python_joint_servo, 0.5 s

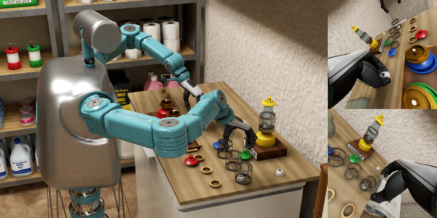R joints 110 62 -101 113 66 -65 56, 534 -279 170, -1 0 -100, 100 2 -1, 68, tips 15 5 124, 21 88 126, 5 88 126. L joints 113 44 -112 111 80 -41 26, 504 117 134, 0 0 -100, -69 73 0, 18, tips 15 -26 124, 21 -58 126, 4 -60 125. Torso joints 295. Base. Camera -34 -1480 957, 22 87 -44, 97 -26 -2
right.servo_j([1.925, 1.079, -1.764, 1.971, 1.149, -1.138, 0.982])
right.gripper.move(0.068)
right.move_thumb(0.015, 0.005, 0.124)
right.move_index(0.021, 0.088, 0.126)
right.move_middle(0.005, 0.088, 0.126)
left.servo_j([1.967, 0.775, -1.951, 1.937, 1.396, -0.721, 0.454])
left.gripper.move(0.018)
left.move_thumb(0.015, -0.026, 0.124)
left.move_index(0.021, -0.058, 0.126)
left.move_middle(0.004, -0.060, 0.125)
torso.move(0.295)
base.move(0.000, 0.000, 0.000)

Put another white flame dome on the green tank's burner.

right.servo_j([1.785, 0.784, -1.790, 1.437, 1.170, -0.939, 0.859])
right.move_thumb(0.014, 0.005, 0.125)
right.move_middle(0.005, 0.087, 0.125)
left.servo_j([2.087, 1.200, -1.992, 2.201, 1.386, -0.836, 0.421])
left.gripper.move(0.003)
left.move_thumb(0.016, -0.044, 0.119)
left.move_index(0.020, -0.048, 0.122)
left.move_middle(0.005, -0.053, 0.122)
